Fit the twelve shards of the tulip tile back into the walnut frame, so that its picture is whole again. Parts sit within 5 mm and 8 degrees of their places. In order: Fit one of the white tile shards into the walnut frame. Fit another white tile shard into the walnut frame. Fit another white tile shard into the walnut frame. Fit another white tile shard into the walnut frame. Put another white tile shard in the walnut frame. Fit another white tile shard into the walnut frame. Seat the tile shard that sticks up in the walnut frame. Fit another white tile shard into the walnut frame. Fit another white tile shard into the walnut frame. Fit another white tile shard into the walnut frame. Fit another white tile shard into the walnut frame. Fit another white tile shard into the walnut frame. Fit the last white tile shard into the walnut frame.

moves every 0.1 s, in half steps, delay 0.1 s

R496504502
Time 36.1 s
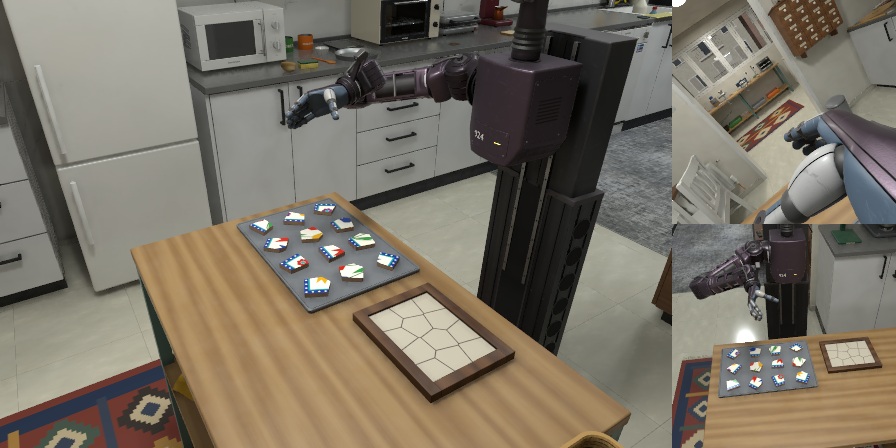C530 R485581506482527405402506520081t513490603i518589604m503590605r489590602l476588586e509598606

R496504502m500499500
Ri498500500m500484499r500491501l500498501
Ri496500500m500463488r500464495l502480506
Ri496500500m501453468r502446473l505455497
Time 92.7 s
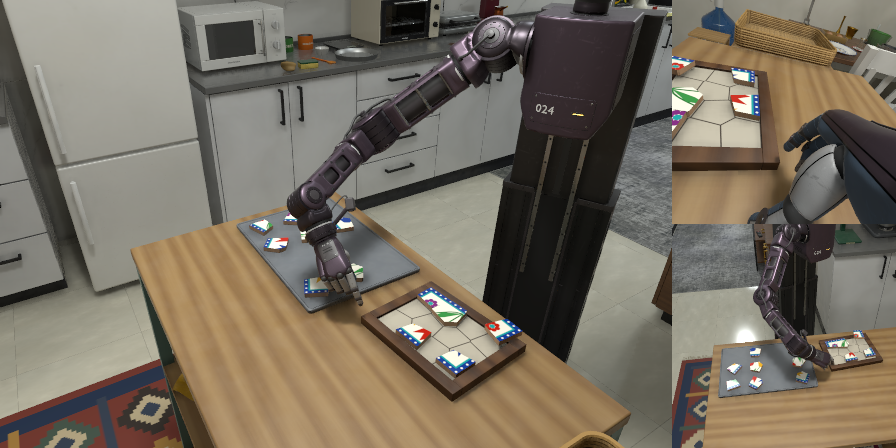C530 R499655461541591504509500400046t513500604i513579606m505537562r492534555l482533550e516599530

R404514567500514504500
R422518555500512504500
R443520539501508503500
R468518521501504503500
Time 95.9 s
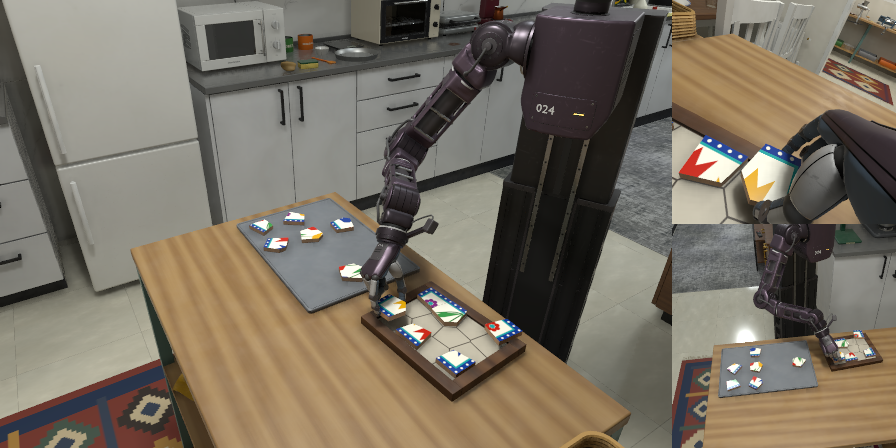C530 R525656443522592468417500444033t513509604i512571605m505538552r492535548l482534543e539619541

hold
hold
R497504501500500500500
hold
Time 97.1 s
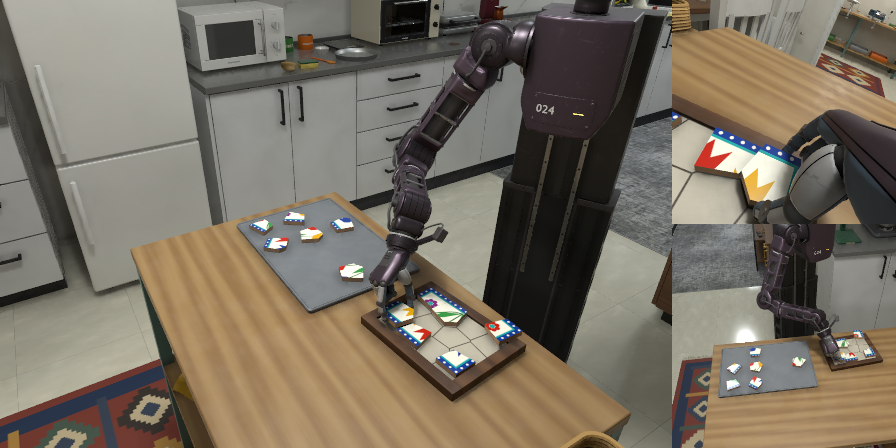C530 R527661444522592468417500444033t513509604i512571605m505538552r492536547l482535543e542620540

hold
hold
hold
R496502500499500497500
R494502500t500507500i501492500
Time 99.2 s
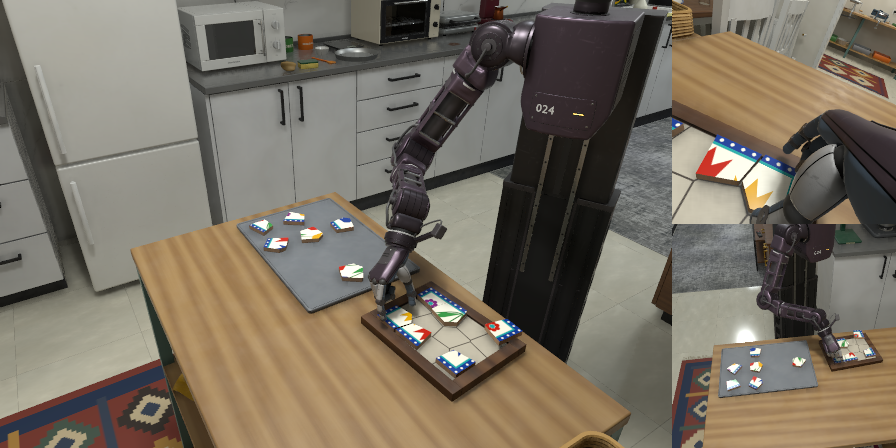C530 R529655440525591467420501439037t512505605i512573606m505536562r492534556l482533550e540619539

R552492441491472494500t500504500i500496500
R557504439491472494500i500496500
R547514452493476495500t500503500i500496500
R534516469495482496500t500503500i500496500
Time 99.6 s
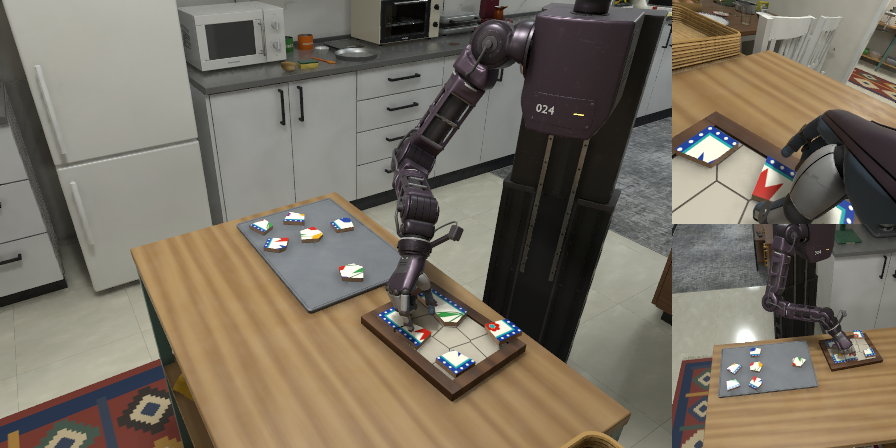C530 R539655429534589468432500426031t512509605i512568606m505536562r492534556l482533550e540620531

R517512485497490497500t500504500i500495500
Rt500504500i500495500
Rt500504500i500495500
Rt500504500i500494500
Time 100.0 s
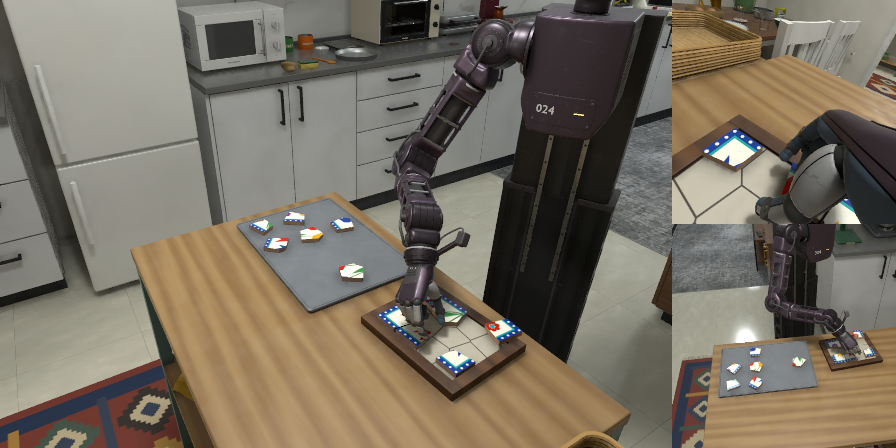C530 R541656428536588469434500425024t513513605i512563606m505536562r492534556l482533550e540620529

R497504501t500504500i500494500
Rt500504500i500494500
Rt500504500i500494500
Rt500504500i500494500
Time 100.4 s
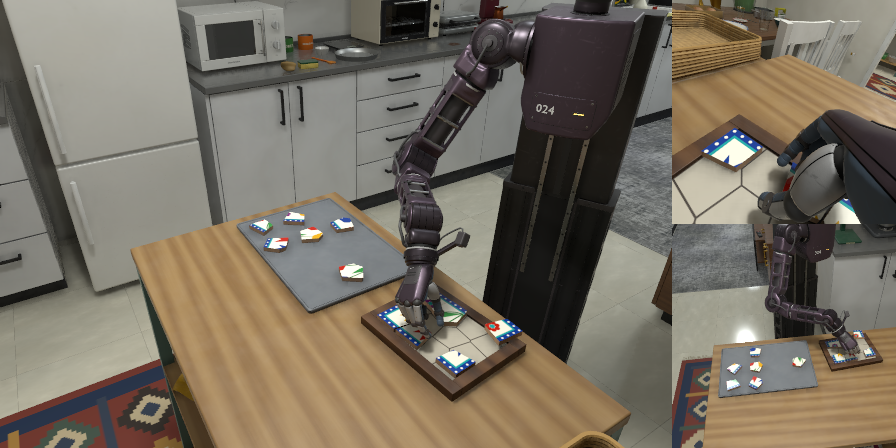C530 R541656428536588469434500425016t513517605i513556606m505536562r492534556l482533550e540620529

Rt500505500i501493500
Rt500505500i501493500
Rt500505500i501494500
Rt500505500
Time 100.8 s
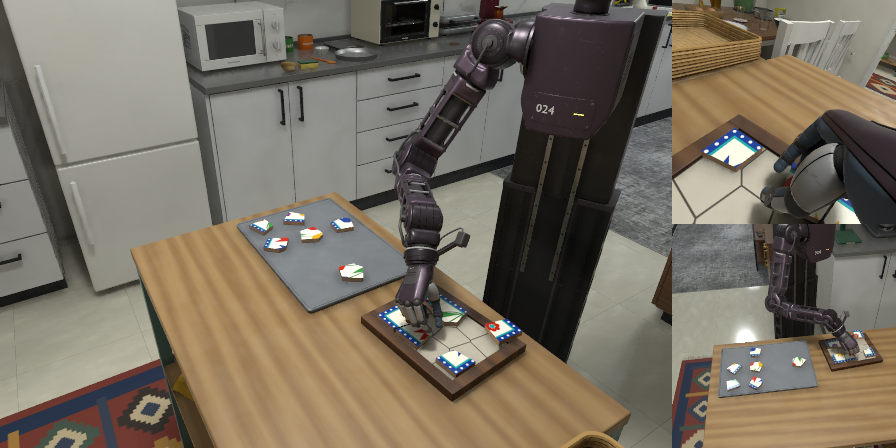C530 R541656428536588469434500425007t513523605i513549606m505536562r492534556l482533550e540620529

Rt500505500
Rt500505500
Rt500505500
R499508502t500502499i500498499
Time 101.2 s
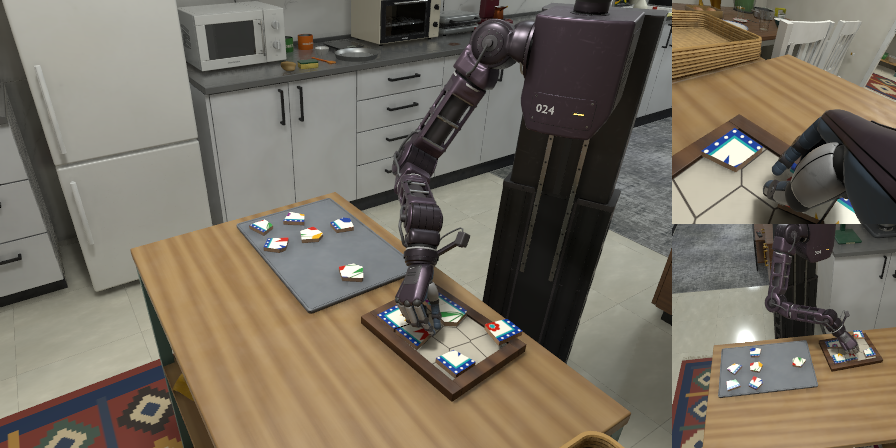C530 R541656428536588469434500425000t513529605i514547606m505536562r492534556l482533550e540620529

R499520502t500506498i501494498m500500499r500500499l500500499
R499530502t500503500i500501500m500500501l501500500
R499532502i500502501
R498524504i499503501m500500501
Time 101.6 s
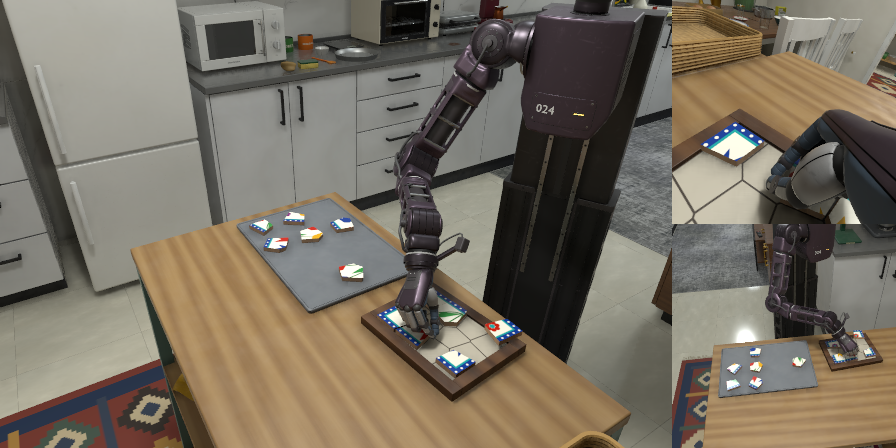C530 R541661428536588469434500425000t513532604i514546605m505536562r492534555l483533550e542621529

R496512505
R493506506
R492504503
R492504503
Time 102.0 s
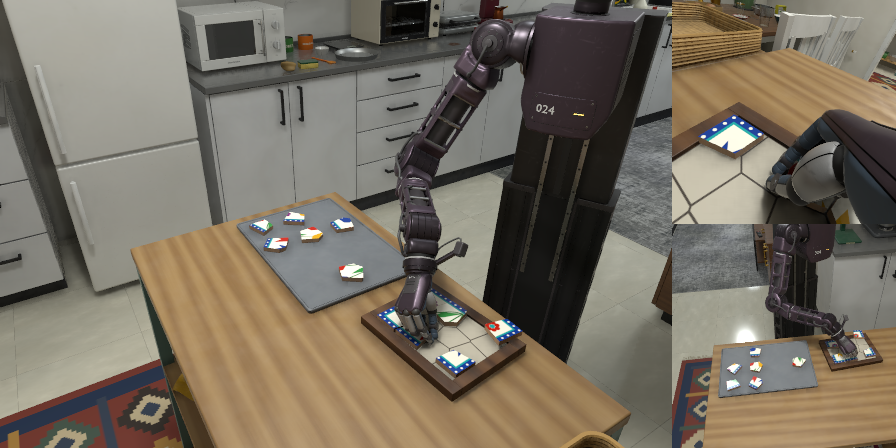C530 R540662428536588469434500425000t513533605i513546606m505536563r492534555l483533550e542621529

R492502503e500500489
R492502503
hold
hold
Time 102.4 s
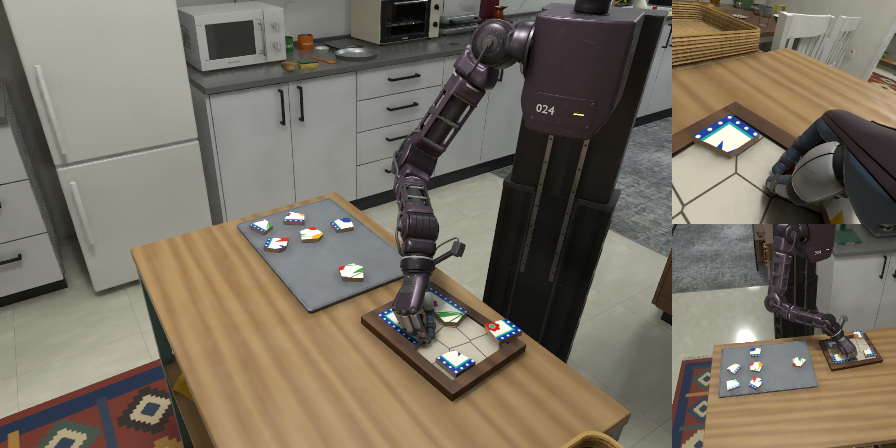C530 R539662429536588469434500425000t513532605i513547606m505536563r492534555l483533550e540620530

Rt499500500
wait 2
R500500500t499500500
R500494500
R500480500500498500500
R500468500502496501500
R504466495507484509500
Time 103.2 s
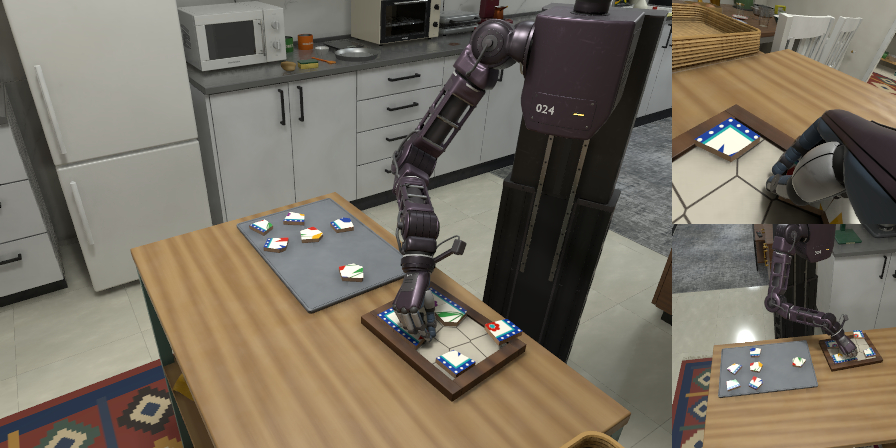C530 R540659428536588469435500424000t512532605i513547606m505536563r492534555l483533550e539619529

R508472490512468518500
R514484486516454524500
R517492485517448528500
R519498486513446531500
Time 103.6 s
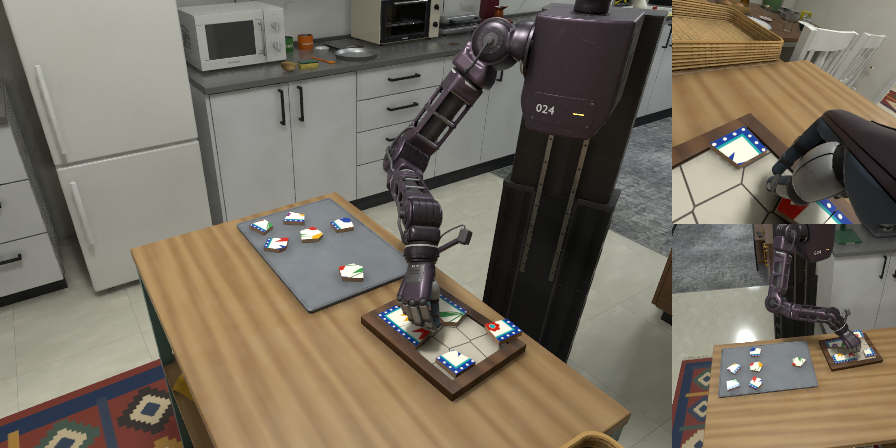C530 R542654426530594485454500411000t512532605i513547606m505536563r492534555l483533550e532614523

R521500487511444532500
R522500488508444533500
R522500488504446534500
R522502489499446534500
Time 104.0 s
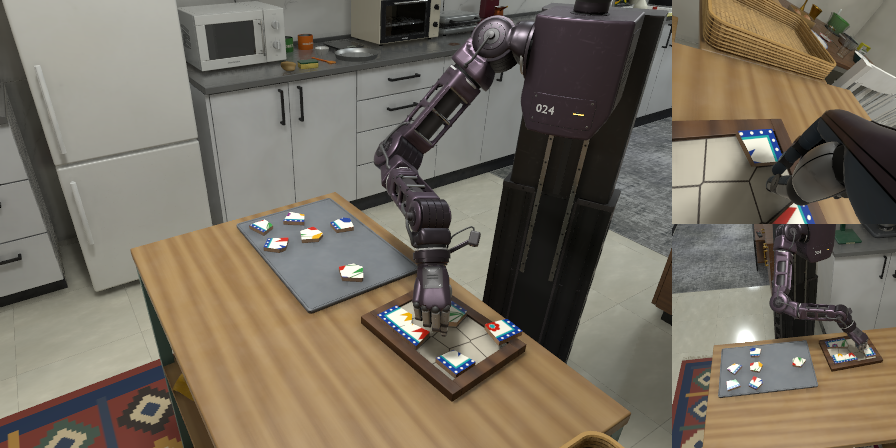C530 R546654424509600499491500400000t512532605i513547606m505536563r492534555l483533550e528610515

R521502491497446533500
R521504491495444535500
R520504493491444533500
R520506493486446533500
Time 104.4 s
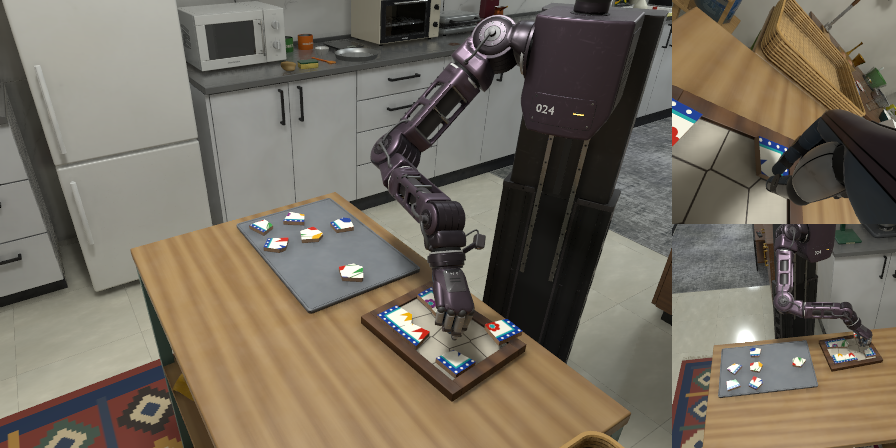C530 R550654421486599496529500404000t512532605i513547606m505536563r492534555l483533550e526606511

R519506495485446531500
R519510495482448527500
R517510496481452525500
R513512499484460519500
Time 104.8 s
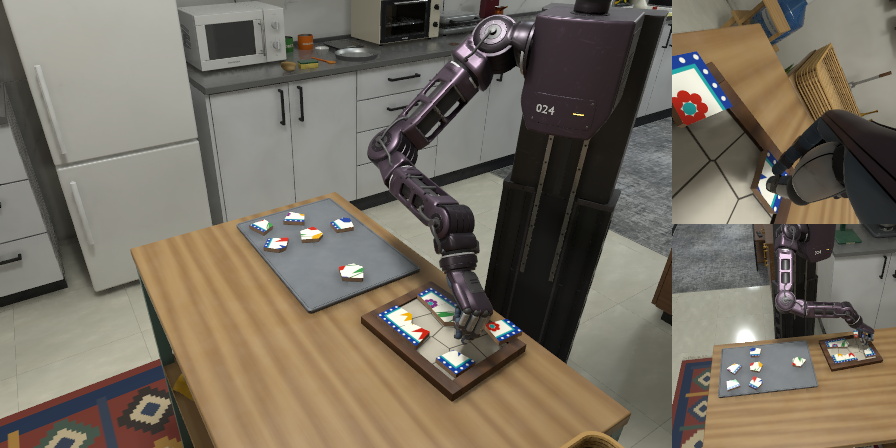C530 R553655419470593477561500421000t512532605i513547606m505536563r492534555l483533550e524604510

R509512499488470513500
R502510501493484506500
R499506502497494503500
R499504502
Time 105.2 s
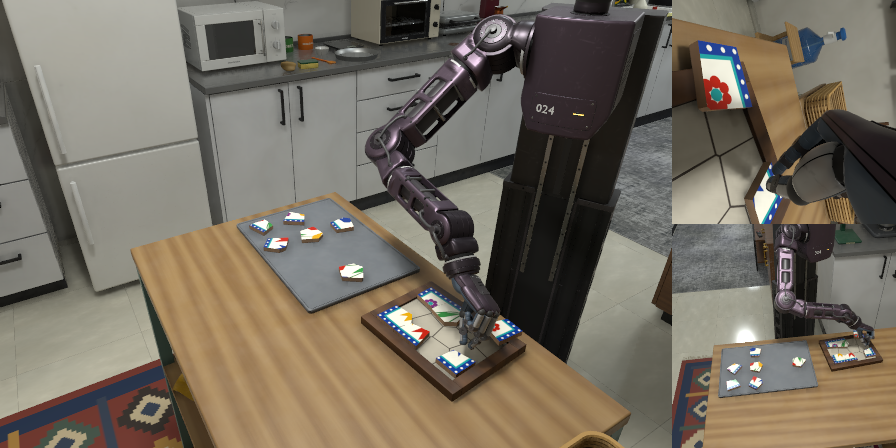C530 R555656418468588465574500433000t512532605i513547606m505536563r492534555l483533550e524603510

hold
hold
R497516503
R497528503
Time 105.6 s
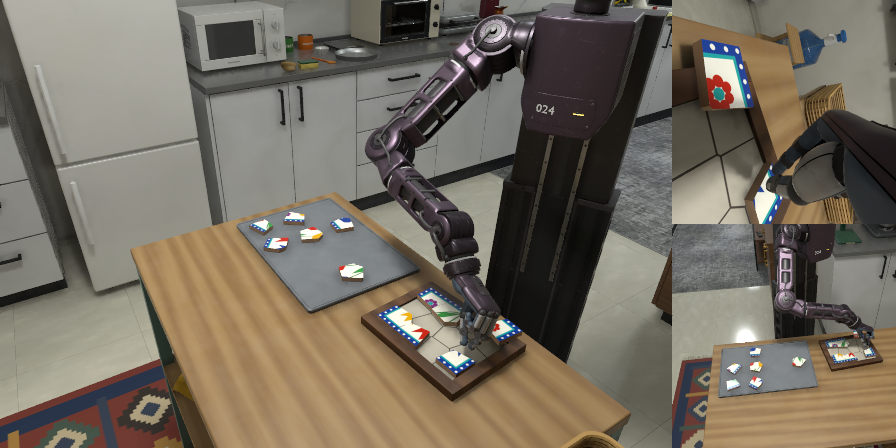C530 R555657418468588464574500433000t512532605i513547606m505536563r492534555l483533550e524604510

R499530502
R499524502
R497516501
R494508498
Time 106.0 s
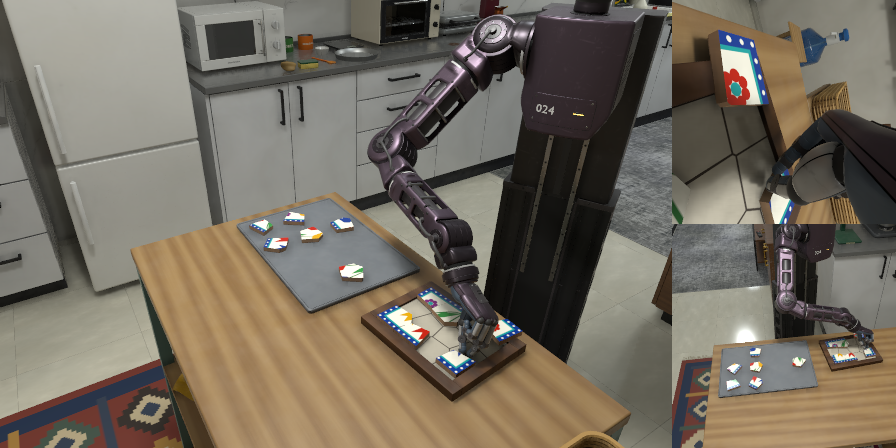C530 R555662418468588464574500433000t512532605i513547606m505536563r492534555l483533550e525605510

R494502498
R494502498
R493502497
R493502497
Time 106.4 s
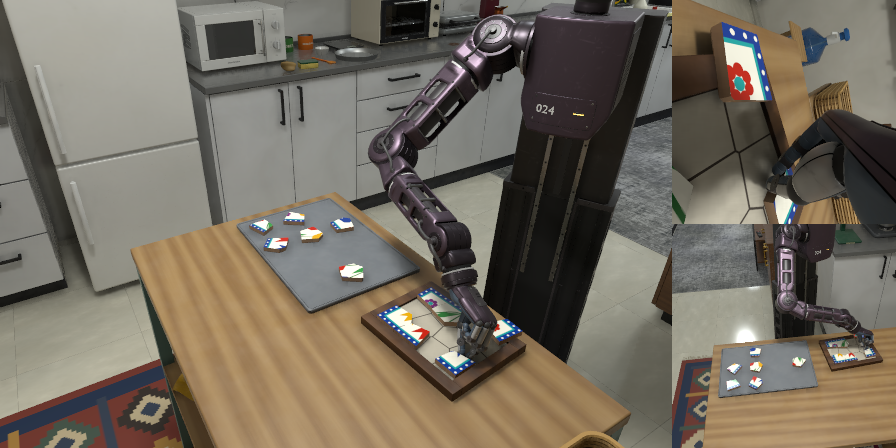C530 R554662418468588464574500433000t512532605i513547606m505536563r492534555l483533550e525605509

R493502497
R494502498
R494502498
R494502498
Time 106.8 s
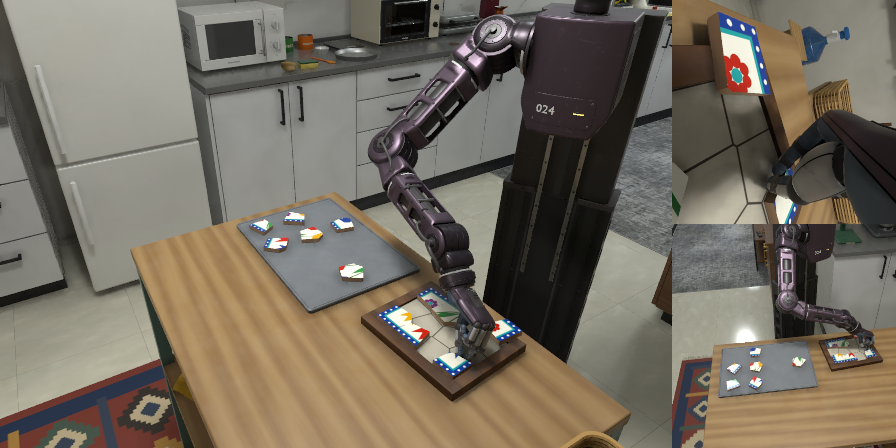C530 R553662417468588465574500433000t512532605i513547606m505536563r492534555l483533550e525604508

hold
R496502500
Rt499500500
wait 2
R497498501
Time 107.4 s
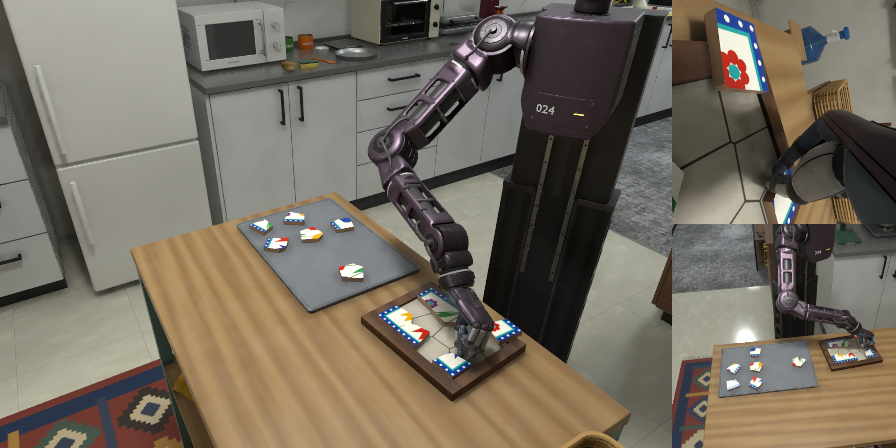C530 R553662417468588464574500433000t514533605i513547606m505536563r492534555l483533550e525604508

R498492504
R500478504
R510466508500504500500t498494500i499505500
R538464524500520500500t499482500i499517500
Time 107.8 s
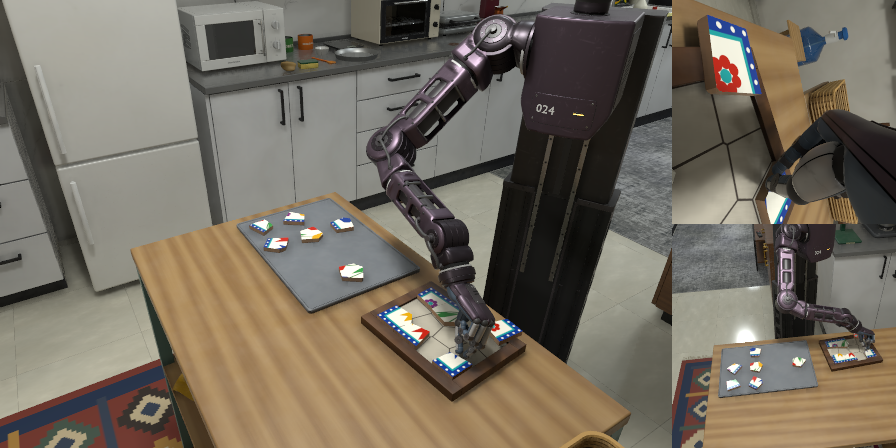C530 R553658417467588465574500433000t512531605i513547606m505536563r492534555l483533550e524603509

R564470543500538500500t500473500i499527500
R583480555500550500500
R584490558498552499500
R571504548498544499500i500504499e591560500
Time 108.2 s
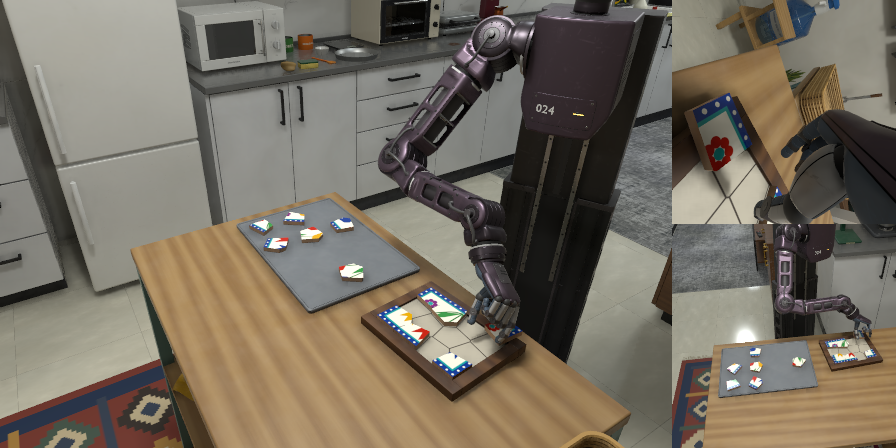C530 R570653428458588477547500412037t512506605i512574606m505536563r492534555l483533550e536616516

R548512535499532502500
R525512519499516502500
hold
hold
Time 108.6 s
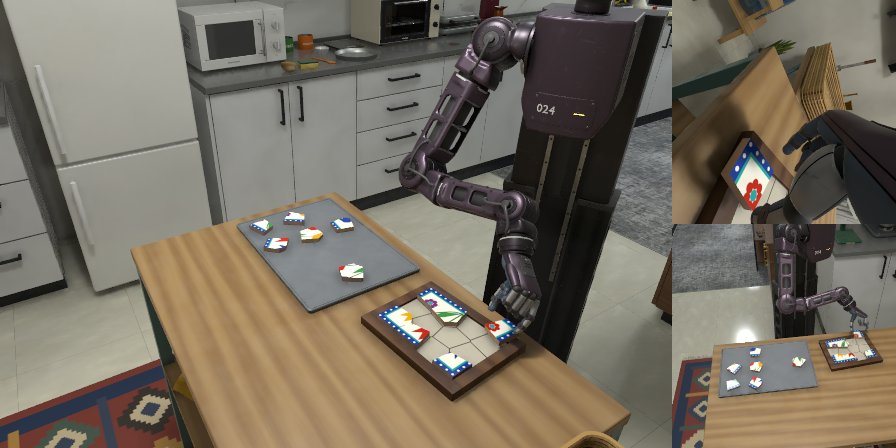C530 R575654432455587481538500407038t512504605i512574605m505536563r492534555l483533550e544621518

hold
R499502502
R499506502
R499522502501500498500
R499538502
R499536502
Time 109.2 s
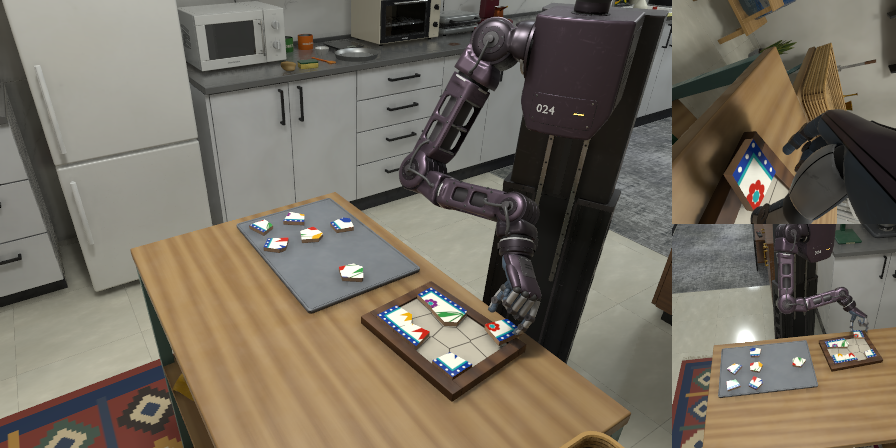C530 R575657432456588482538500407038t512504605i512574605m505536563r492534555l483533550e545621518

R499526502
R498514504
R497508503
hold
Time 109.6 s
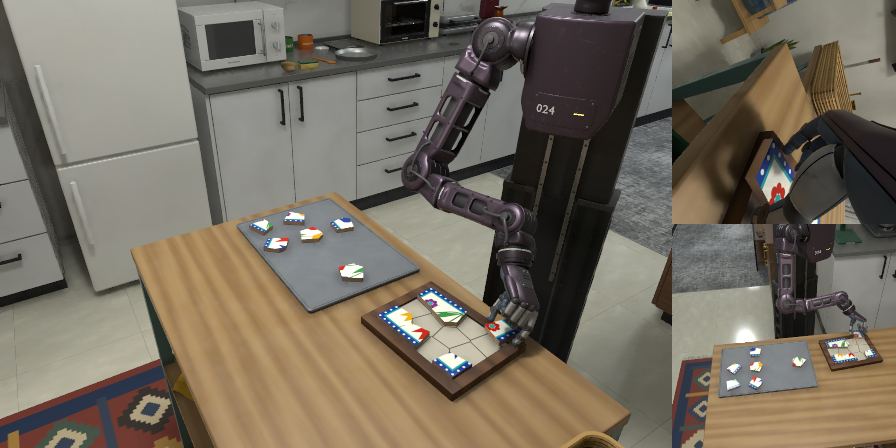C530 R575661432456588482538500407038t512504605i512574605m505536563r492534555l483533550e545622519

Rt500505500i500493500l499500500
Rt500511500i500487500
R499502502t500511500i500487500
Rt500510500i500489500
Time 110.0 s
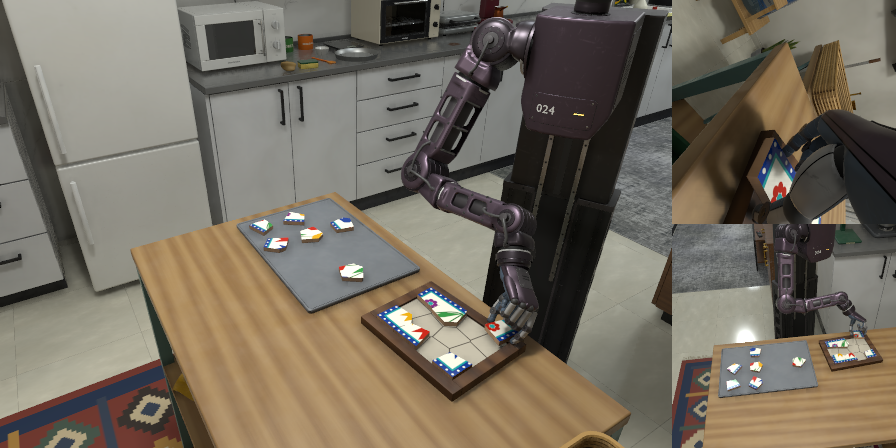C530 R575661432456588482538500407028t512511605i512566605m505536563r492534555l482533550e545622519

Rt501500500i501498500
Rt501505499i501494499m500500498r500500499l501500499
Rt501509498i502491498m500500497r500500497l501500498
hold
Rt500511499i501489499m500500497l501500498
Rm500500497r500500498l501500498
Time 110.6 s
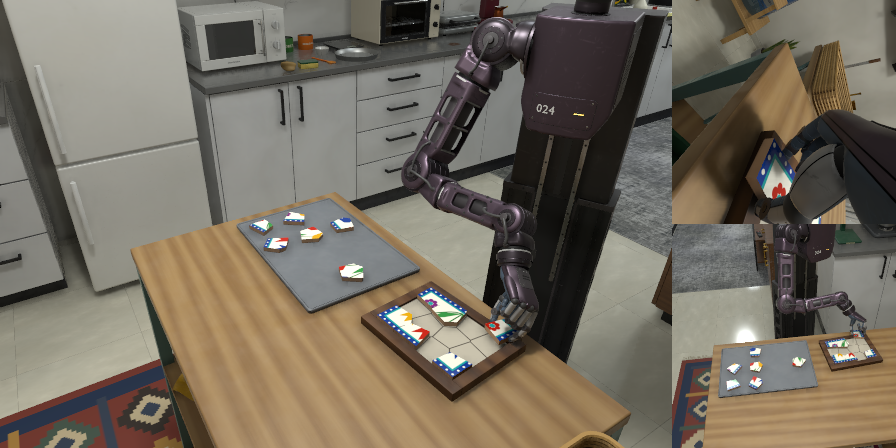C530 R575661432456588482538500407027t513511604i513564605m505536560r492534553l482533548e545622519

Rr500500498
Ri501490498m500500497r500500498l500500498
R497496501
R497482501t501511499m500500497r500500498l500500498
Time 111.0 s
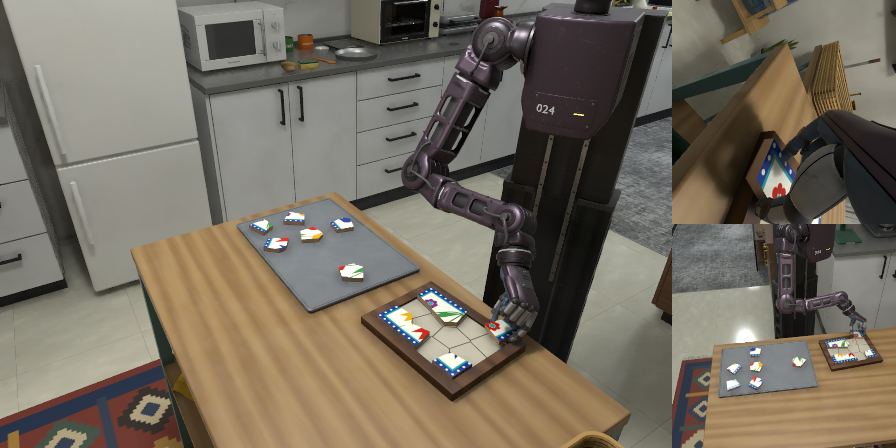C530 R575660432456588482538500407027t512511605i513563605m505536556r492533550l483533545e545622519

R487472495500494500500
R470472483500486500500
R459484475500480500500m500501499r499501499l500501499
R460502477500482500500
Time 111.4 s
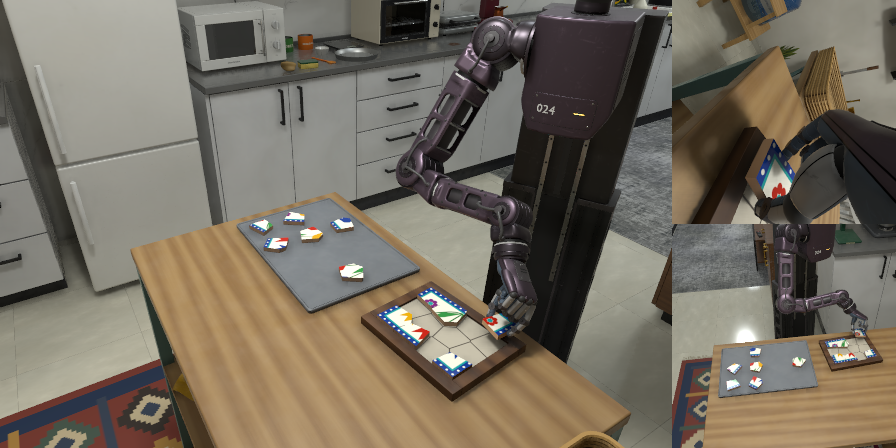C530 R570656428458588478547500412027t513511605i513564605m505537554r492534549l482533544e539618517

R472512484500488500500
R487510495500494500500
R496504500m500501499r500501499l500501499
hold
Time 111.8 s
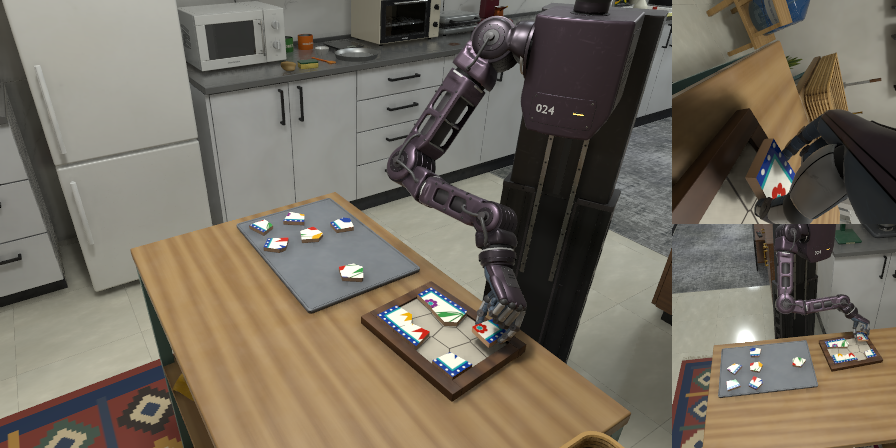C530 R567657426458588476550500414027t513511605i513564605m505538553r491534548l482534544e537616516

hold
R497514501
R496524500
R496526500499500497500
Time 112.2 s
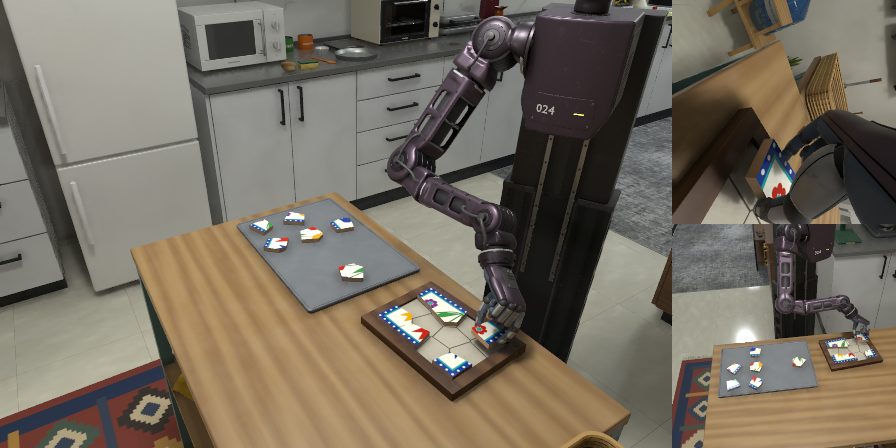C530 R567659426458588476550500413028t513511605i513564605m505538552r492535547l482535543e537617516

R497518501
hold
R499504502
hold
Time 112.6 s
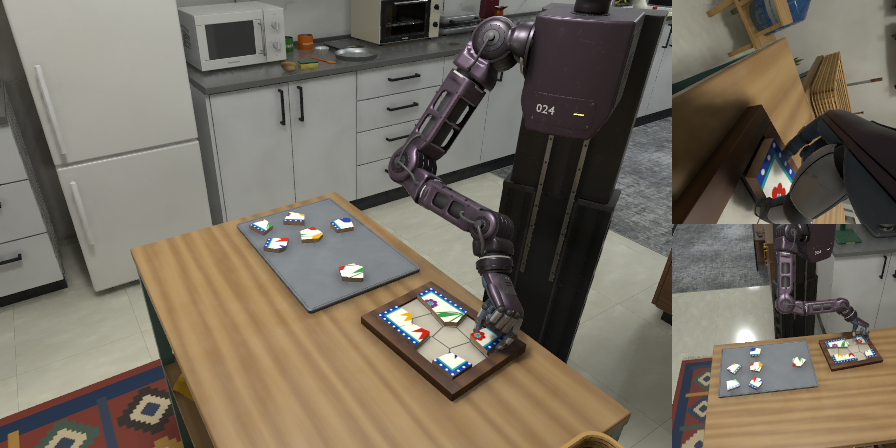C530 R567661426459588476550499413028t513511605i513564605m505538552r492535547l482535543e537617517

hold
R502502501502502501500
R503504499t500508499i500492499r500501500
R503502499t500503500i500497500
Rt500499500i500501500r500499500
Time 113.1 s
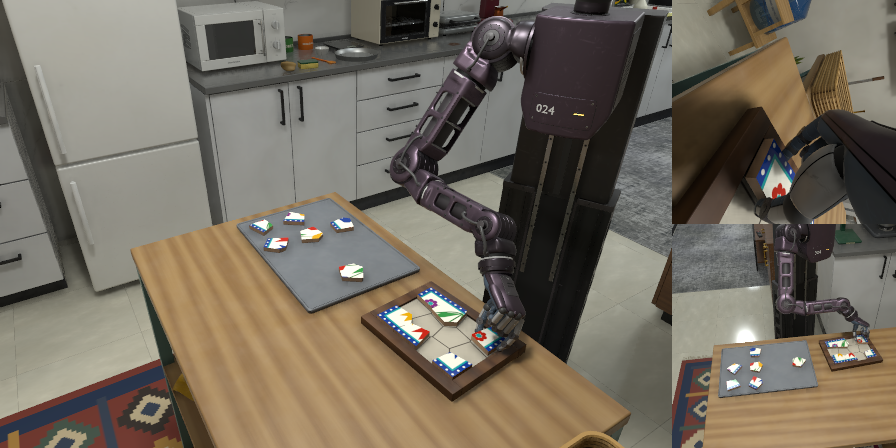C530 R568661426459588477549500413028t513510604i512564605m505538552r492536547l482535543e538617516

R499500502t500497500i501503500r500499500
Rt500495500i500505500
R497498501i500504500
R497494503t500499500i500504500m500499503r500500502l500500501
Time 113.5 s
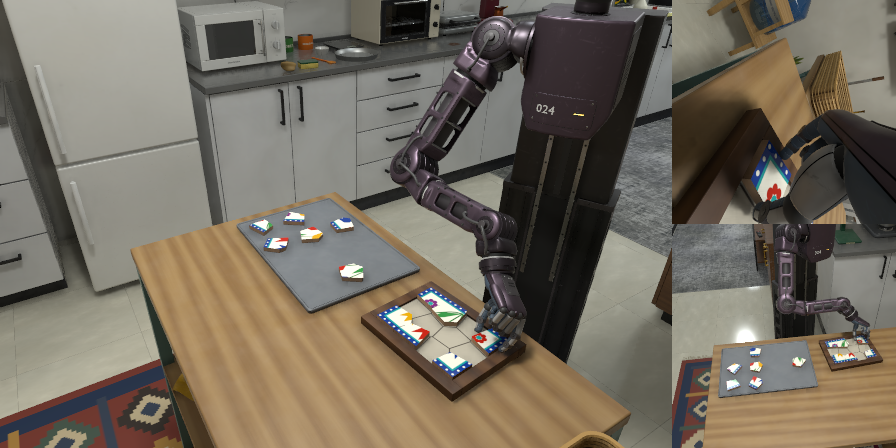C530 R568661426459588477549500413035t513506605i513568606m505538552r492535547l482535543e538617516

R495480502500502500500t500501500m500499505r500499503l500499502
R486468503501506498500t500496500i500507500r500499506l500499505
R456468508504520491500t500494500i500508500m500500505
R420480515507538483500m500500505
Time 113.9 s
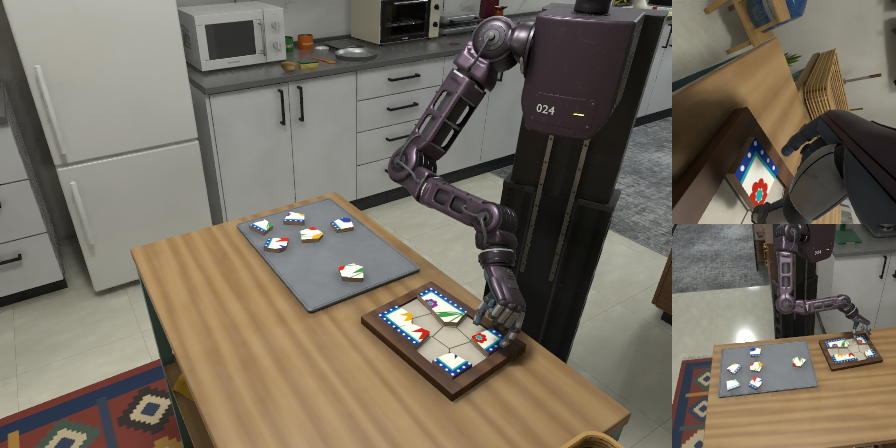C530 R564655426459589480544500410040t512503605i513575606m505537558r492533553l482533547e536616516

R392492527507550477500r500500502e480488511
R375496536506556474500t500499500m500499503l500500501
R368498543504558474500l500500501
R369500550502556473500r500500501l500500501
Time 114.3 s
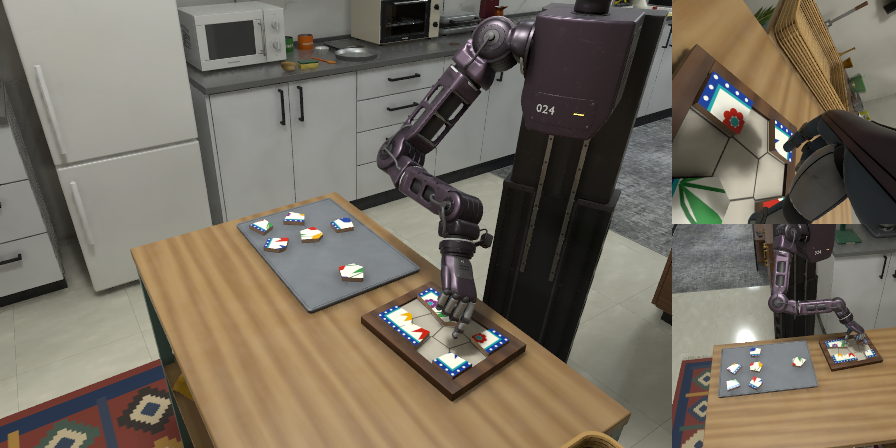C530 R539654434473596499504500400044t512500605i513578605m505536562r492533555l482534549e530612524

R371500558500554474500l501499502
R372500565497554475500
R377502573495554476500
R384504578494552478500
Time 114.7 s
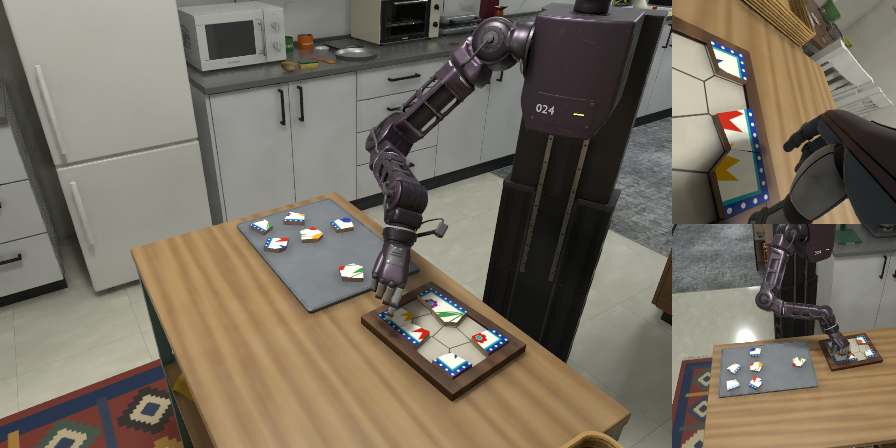C530 R517653446489599503471500404044t512500605i513578605m505536563r492533555l482533550e524607536

R387504586491550479500
R390504591489550478500
R396506596487552479500
R400508602484552481500
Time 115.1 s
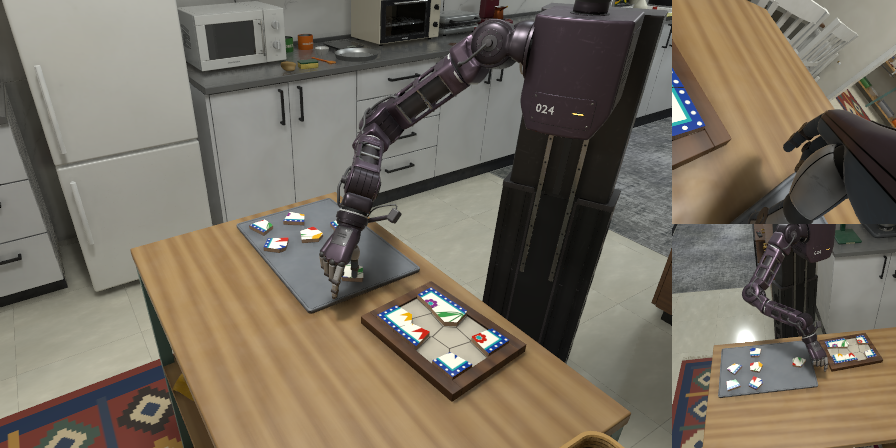C530 R494654465506600495436500423044t512500605i513578605m505536563r492533555l482533550e522601550

R405508606483554482500
R408508609481556484500e506468565
R414510612478558485500
R419512614476558486500
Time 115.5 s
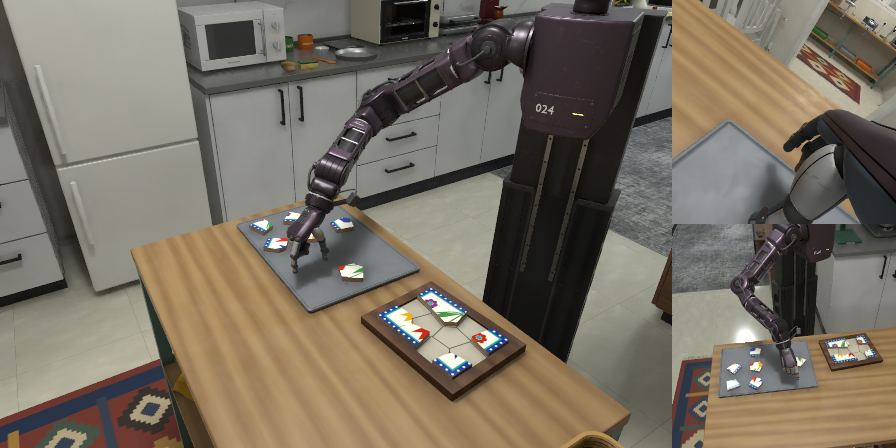C530 R478654484512597479414500449044t512500605i513578605m505536563r492533555l482533550e522594563

R426514612474558489500
R432514608475558492500
R441514601476556495500
R450516590477552497500
